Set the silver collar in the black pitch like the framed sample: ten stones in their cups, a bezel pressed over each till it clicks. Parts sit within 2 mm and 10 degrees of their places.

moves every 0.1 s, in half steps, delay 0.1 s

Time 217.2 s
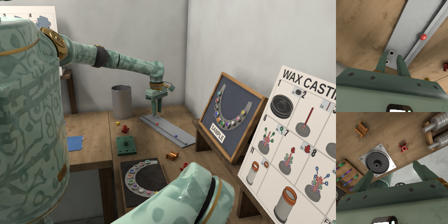C523 R510612309500600499493500400110e449561270 L489637559501600499434500425027e428559527

hold
hold
hold
L501508498
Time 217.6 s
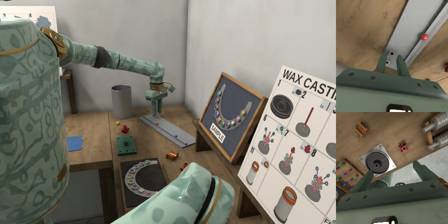C523 R510612309500600499493499400110e449561270 L489638559501600499434500425027e428560527

L501516498
L501520498
L500516500
L498510499
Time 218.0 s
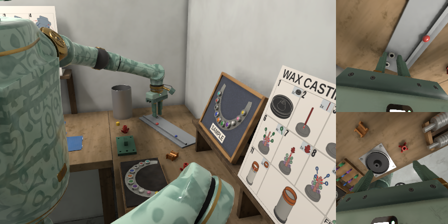C523 R510612309500600499493500400110e450561270 L489641559501600499434500425027e429561526

L498504499
hold
hold
L500500500500498500473
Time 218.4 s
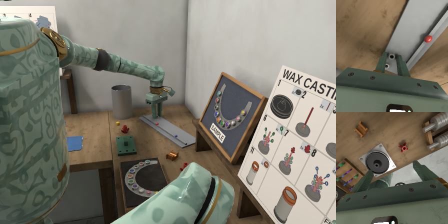C523 R510612309500600499493500400110e450561270 L489642559501600499434500425027e429562526

hold
L500498500500500500500
L500498500
L500498500
L500494500
L500486500
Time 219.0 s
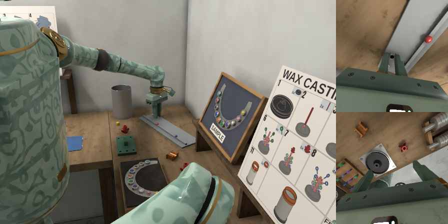C523 R510612309500600499493500400110e450561270 L489642559501600499434500424017e429562526

L498470499
L498462499
L498474499
hold
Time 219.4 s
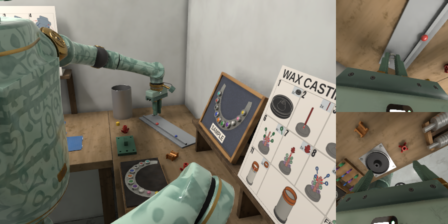C523 R510612309500600499493499400110e450561270 L489637559501600500434500424017e427559527

L500498500
hold
L499496497
L499482483
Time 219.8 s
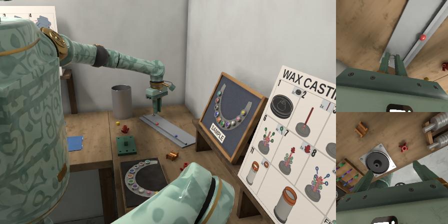C523 R510612309500600499493499400110e450561270 L489636559501600499434500424017e427559528

L499468464
L498470434
L499480407
L497492392
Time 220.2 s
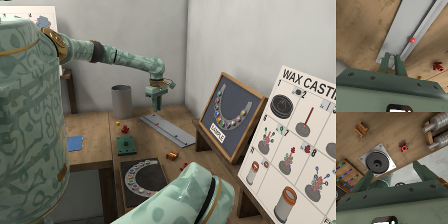C523 R510612309500600499493499400110e450561270 L489631551501600500435501424017e422554530

L496498387
L496500389
L498500390
L498500388
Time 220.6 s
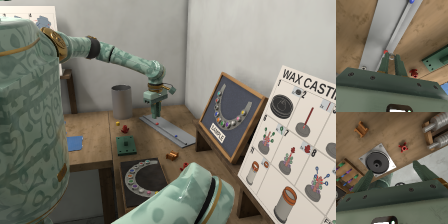C523 R510612309500600499493499400110e450561270 L489630527501600500435501424017e420551531

L498500388
L498500390
L498502388
L498500388
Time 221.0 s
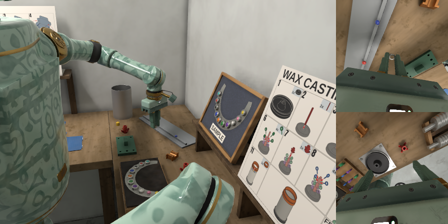C523 R510612309500600499493499400110e450561270 L488630503501600500435500424017e423555529

L498500390
L498500390e550538470
L498500390
L498500390
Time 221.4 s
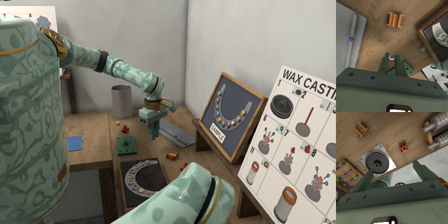C523 R510612309500600499493499400110e449561270 L488630478501600500435500424017e432564524

L498500390
L498498390
L498498390
L497500392
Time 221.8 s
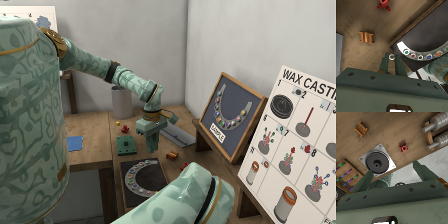C523 R510612309500600499493499400110e449561270 L488630454501600500434500424017e446573513

L498500390
L498500390
L497500392
L496500396e543520413
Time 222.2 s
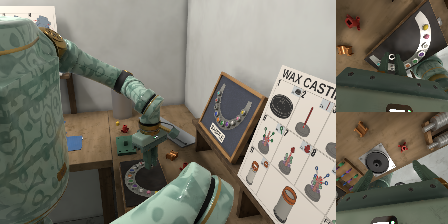C523 R510612309500600499493499400110e449561270 L488630429501600500434500424017e460579496

L497500405
L497508430
L497512457
L498510480
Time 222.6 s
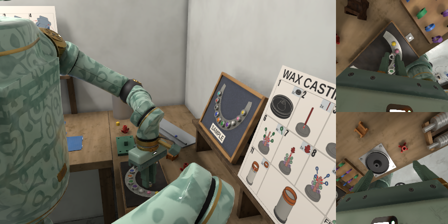C523 R510612309500600499493499400110e450561270 L488631409501600500434501425017e468582479

hold
hold
hold
hold
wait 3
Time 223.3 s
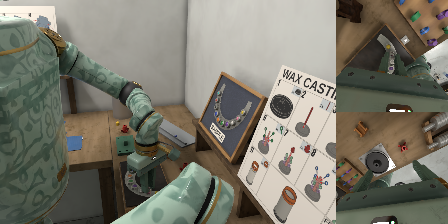C523 R510612309500600500493500400110e449561270 L488632407501600499434500425017e468583477

hold
L499504502
L499510502
L497512501
L498508499
L497504501
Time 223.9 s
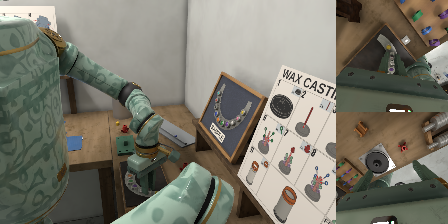C523 R510612309500600500493500400110e449561270 L488634407501600500434500425017e468584477

L497504501
L496504499
L497504497
L499504496
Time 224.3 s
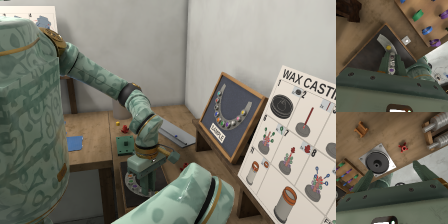C523 R510612309500600499493500400110e449561270 L488634407501600499434500424017e467584477

L501504496
L503504499
L504504501
L503504505
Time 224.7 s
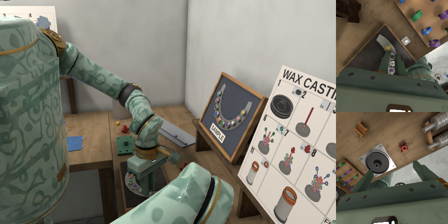C523 R510612309500600499493500400110e449561270 L488634406501600500434500425017e468584476

L498502506
hold
L497500503
L497502501
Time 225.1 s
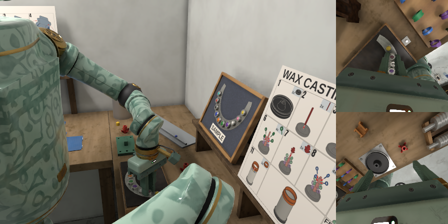C523 R510612309500600500493500400110e449561270 L488635407501600499434500425017e467584477

L497504501
L499504502
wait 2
L499502502500500500510
L499498502500500500506
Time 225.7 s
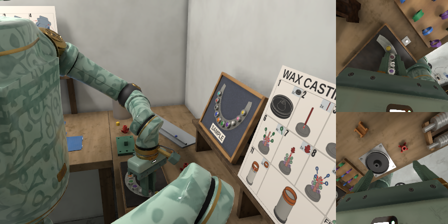C523 R510612309500600500493500400110e449561270 L488635407501600499434500425017e467584477

L500490500
L498482499
hold
L500496500
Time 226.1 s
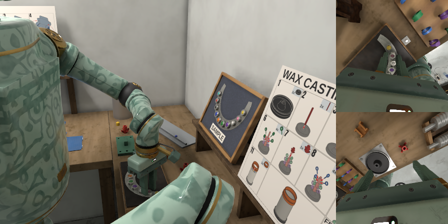C523 R510612309500600500493500400110e449561270 L488633407501600499434500425023e468583477

hold
L500498500500500500489
hold
hold
hold
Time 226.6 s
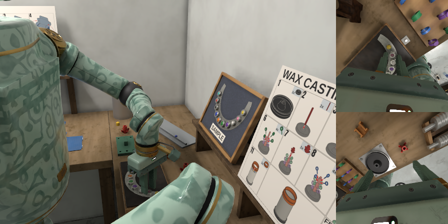C523 R510612309500600500493500400110e449561270 L488633407501600499434500425023e468583477

hold
hold
L498504499
L498510499
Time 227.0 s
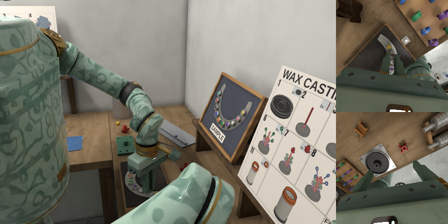C523 R510612309500600500493500400110e449561270 L488633407501600499434500425012e468583477

L500514500
L499514502
L499516502
hold
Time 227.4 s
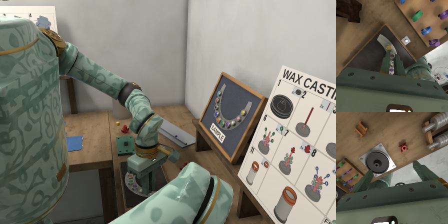C523 R510612309500600499493500400110e449561270 L488634407501600499434500425012e468584477

L500510500e495510496
L500500500e499506497
L500496500e501500498
L500494500500500500500
L497496501500500500511
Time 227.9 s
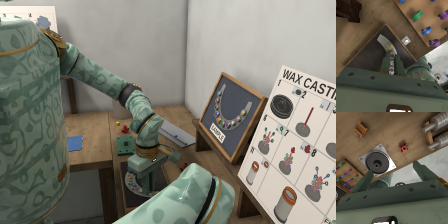C523 R510613309500600500493500400110e450561270 L488634407501600499434500425012e468584477

hold
hold
L500498500
L500502500
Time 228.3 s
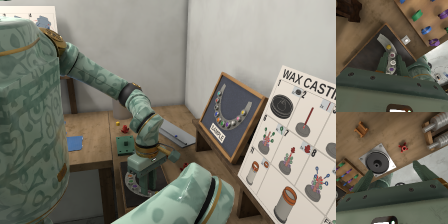C523 R510612309500600499493500400110e449561270 L488633407501600499434500425023e468584477

L500510500
L500512500
hold
L498500499
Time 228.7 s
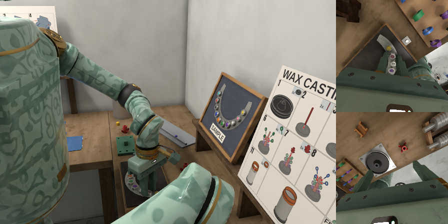C523 R510612309500600500493500400110e449561270 L488635407501600499434500424023e467585477

L498498499500500500477
hold
hold
hold
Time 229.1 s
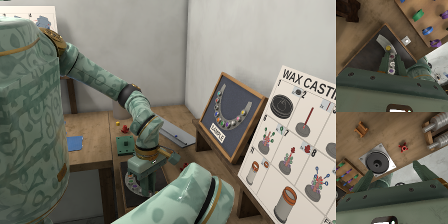C523 R510612309500600500493500400110e449561270 L488635407500600499434500424017e467585477

hold
L499498502
L499496502
hold
hold
L500496500500500500510
L500496500500500500506
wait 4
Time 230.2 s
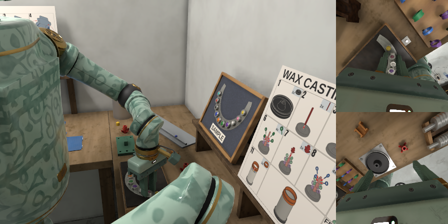C523 R510612309500600500493500400110e450561270 L488635407501600499434500424023e467585477

L497494501
L497486501
L499480516
L500478544500502500500
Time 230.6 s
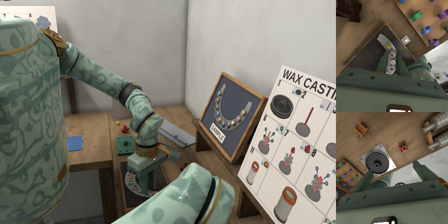C523 R510612309500600500493500400110e450561270 L488633407501600499434500425023e468584477

L500482571500504500504
L500492592500504500500e464490579
L498498602500504500500e451492585
L499500607500506500500e448486584
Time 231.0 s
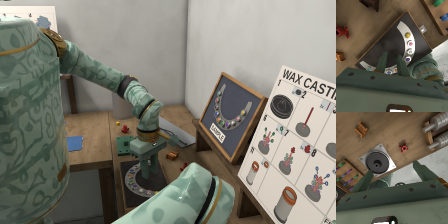C523 R510612309500600500493500400110e449561270 L488630424501600499432500426027e463580490

L501500608502506501500e444480581
L501500608502504501500e442474574
L502500606500506500500e440470569
L502500606500506500500e438468562
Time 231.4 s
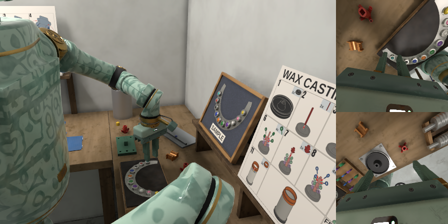C523 R510612309500600500493500400110e449561270 L488630448501600499429500429027e451576508

L502498606502506501500
L503498606502508501500
L503500606500508500500
L503500606500508500500
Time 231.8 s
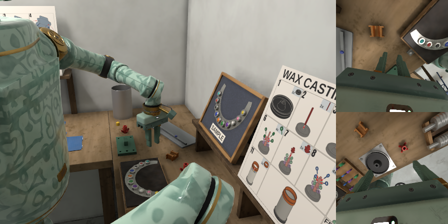C523 R510612309500600500493500400110e449561270 L488630471501600499425500433027e437568521

L505498607502508501500
L506498605502510501500
L506498605500510500500
L505498607500510500500
